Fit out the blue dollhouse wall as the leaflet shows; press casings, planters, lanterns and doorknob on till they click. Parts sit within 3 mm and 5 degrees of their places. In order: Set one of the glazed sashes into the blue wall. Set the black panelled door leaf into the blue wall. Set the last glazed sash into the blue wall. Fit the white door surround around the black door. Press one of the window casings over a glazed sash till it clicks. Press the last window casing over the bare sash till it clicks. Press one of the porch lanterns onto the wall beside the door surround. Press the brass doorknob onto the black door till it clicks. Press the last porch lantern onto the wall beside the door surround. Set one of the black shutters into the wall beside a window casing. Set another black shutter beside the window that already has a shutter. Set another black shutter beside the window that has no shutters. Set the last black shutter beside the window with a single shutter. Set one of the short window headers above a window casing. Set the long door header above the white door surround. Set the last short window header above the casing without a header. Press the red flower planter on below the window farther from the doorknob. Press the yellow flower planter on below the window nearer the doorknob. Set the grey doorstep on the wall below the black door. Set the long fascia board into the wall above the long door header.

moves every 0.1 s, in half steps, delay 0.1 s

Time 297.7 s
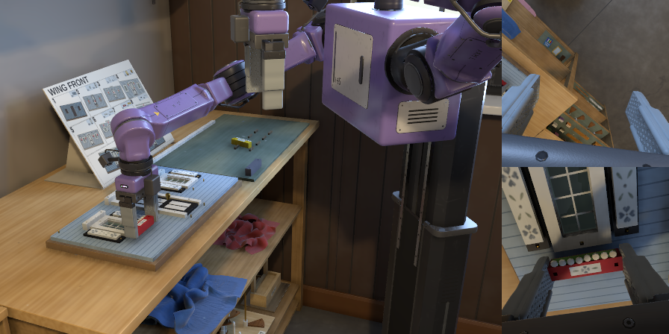C522 R441642514500600500536500593071e491577580 L506555455500600500524500403094e582515424

hold
hold
hold
R500510500
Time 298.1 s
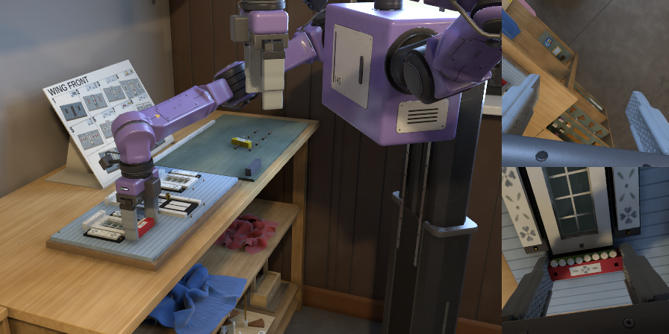C522 R441643514500600500536500593071e492578580 L506555455500600500524500403094e582515424

R500518500
R500524500
R498530501
hold
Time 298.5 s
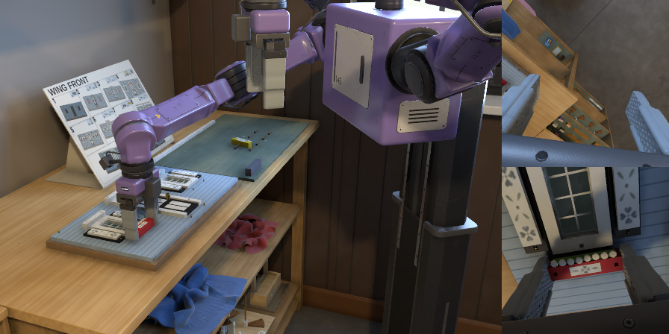C522 R441643514500600500536500593071e492578580 L506555455500600500524500403094e582515424

hold
R498518501
R498508501
R498500501
